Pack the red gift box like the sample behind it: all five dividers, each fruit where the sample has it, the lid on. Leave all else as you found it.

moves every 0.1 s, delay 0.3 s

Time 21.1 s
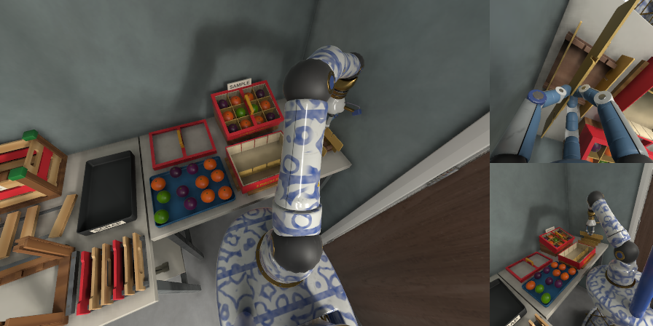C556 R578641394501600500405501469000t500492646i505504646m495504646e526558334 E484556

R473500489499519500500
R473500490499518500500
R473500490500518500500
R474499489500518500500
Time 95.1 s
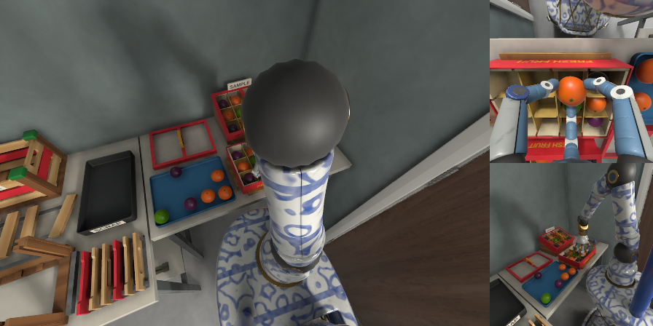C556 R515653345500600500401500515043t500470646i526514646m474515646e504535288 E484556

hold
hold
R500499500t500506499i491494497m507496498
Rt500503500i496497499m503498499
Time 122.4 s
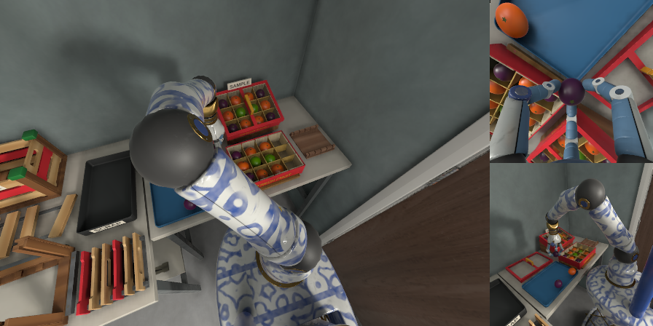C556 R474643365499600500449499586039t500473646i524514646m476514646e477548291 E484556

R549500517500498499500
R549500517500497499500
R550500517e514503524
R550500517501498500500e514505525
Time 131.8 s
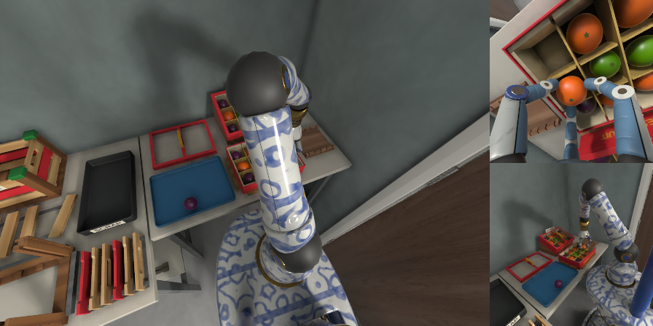C556 R538654371500600500422500563047t500469646i527515646m472516646e501546313 E484556

R460495475500499500500i502501501m498501500e496487466
R457498473500499500500t500498500i502501501e497488466
R456499472t500499501i501501501e500490468
R456500472499499500500
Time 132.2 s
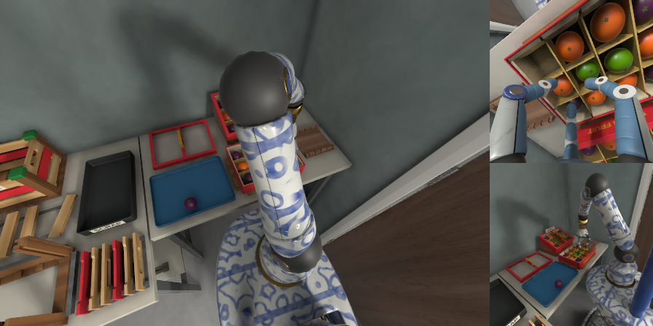C556 R527648364500600500422500562050t500467646i529516645m471517646e499540300 E484556

R456500472500498500500
R456499472500498501500
R456499472
R455499472499499501500e502498482
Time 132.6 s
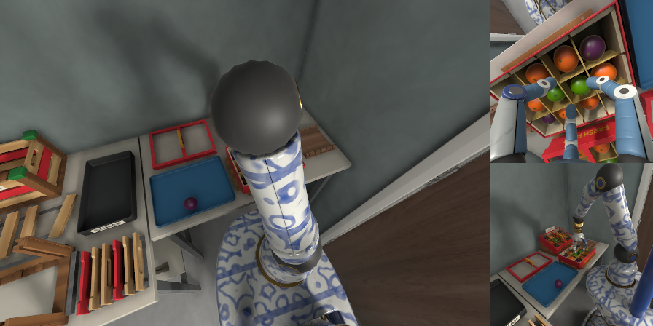C556 R507648352501600500421500561053t500465647i530517647m470517646e500536286 E484556

R456499472499498500500
R455500472
R456500472500499501500
R456499472
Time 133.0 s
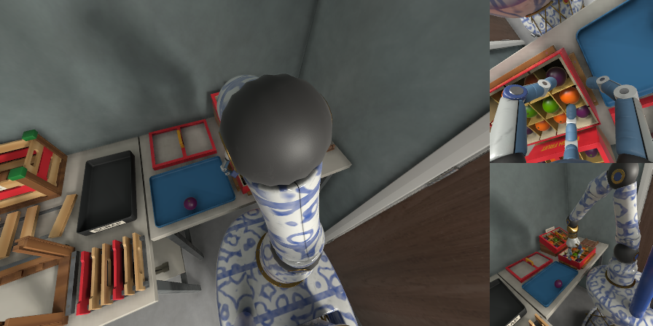C556 R487648340500600500419500559053t500465647i530517647m470517646e502534278 E484556

R456499472499498501500e486504485
R455501473e481506484
R457503474e480508485
R463505477499499501500e481508487
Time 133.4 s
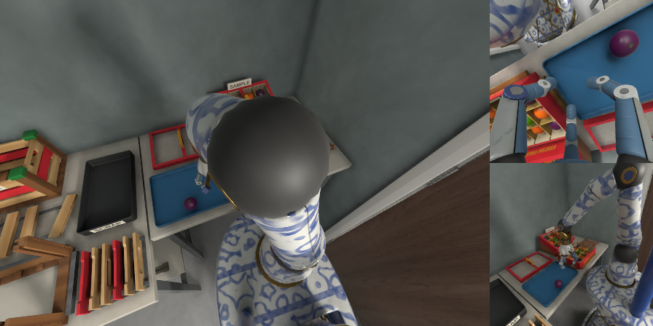C556 R468648328501600501418500558053t500465647i530517647m470517646e497535271 E484556

R474510484e482508492
R486514492e485507497
R495509498e492504500
R499503500
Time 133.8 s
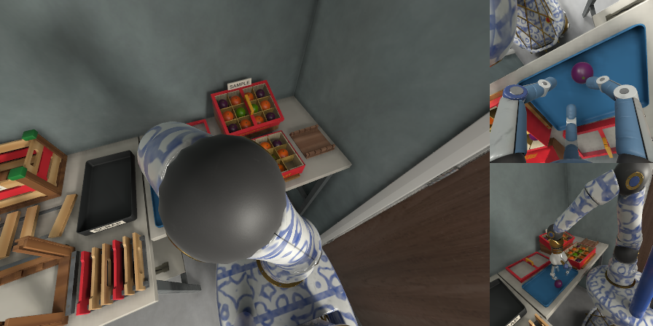C556 R450650317501600500417501556053t500466647i530517647m470517646e489539265 E484556

R500500500
hold
R500501500
R500508501
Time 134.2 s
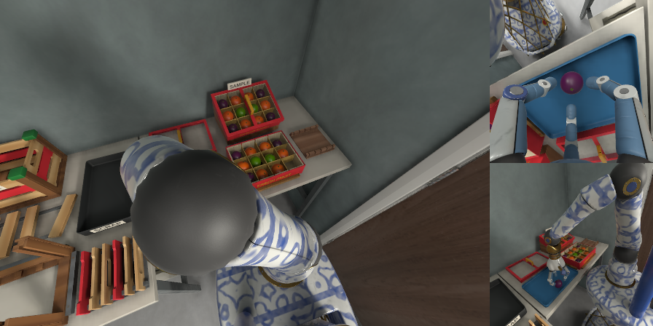C556 R448653316500600500417500556053t500466647i530517647m470517646e486540265 E484556

R500515503501499500500
R500518502
R501515501
R501508500
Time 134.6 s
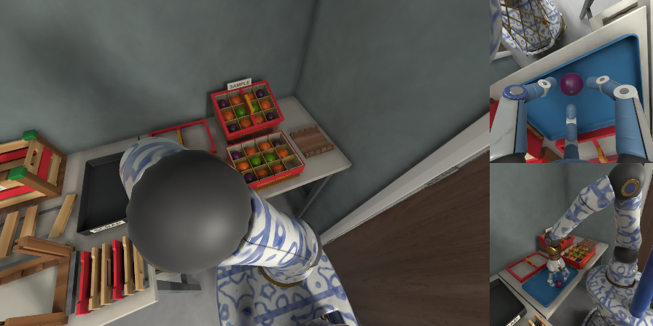C556 R448657317500600500417500555053t500466647i530517647m470517646e484542266 E484556

hold
R500500500
hold
Rt500504500i498499500m502499500
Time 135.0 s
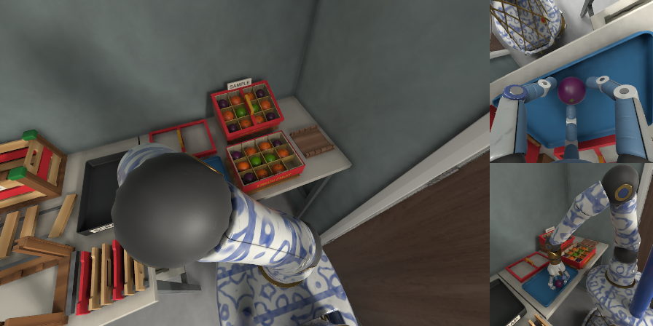C556 R448661317500600500417500555053t500466647i530517647m470517646e481543267 E484556

Rt500509500i493496500m507496500
Rt500513500i490494500m510494500
Rt500508500i490494500m510494500
Rt500502499i498499499m501500500
Rt500505497i494496497m504498497
